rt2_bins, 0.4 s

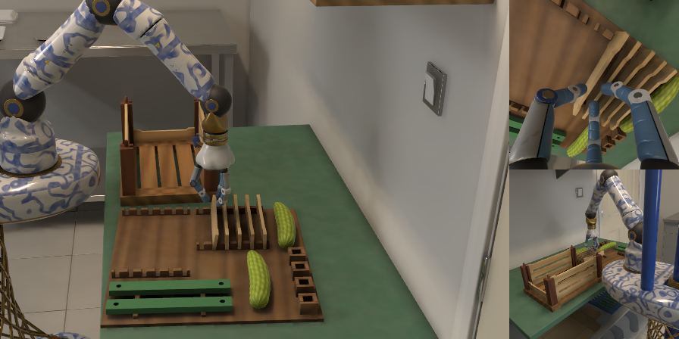R 514 -149 102, -1 0 -100, 100 -8 -1, 26, tips 0 -21 146, 18 10 146, -18 11 146. Base. Camera 345 -1760 956, 15 89 -43, 99 -15 2

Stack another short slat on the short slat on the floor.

0 130 124 100 128 127 128 209 128 128 128 128 128 128 128 128 128 128 128 128
